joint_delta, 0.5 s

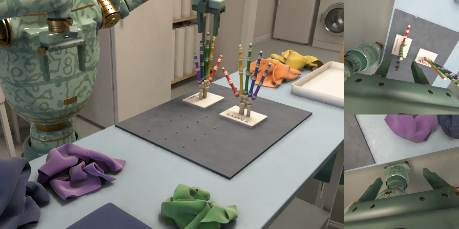R joints 125 44 -89 126 -105 115 -135, 381 -157 1040, 0 0 -100, 0 -100 0, 110. L joints 148 54 -123 91 -114 126 -101, 499 381 1093, -4 12 -99, 100 8 -3, 54. Torso joints 245. Base. Camera 1269 -737 1391, -58 70 -43, 76 65 2

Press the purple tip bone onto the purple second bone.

R499500499500499499500500 L460576492355446487447489 B500500500
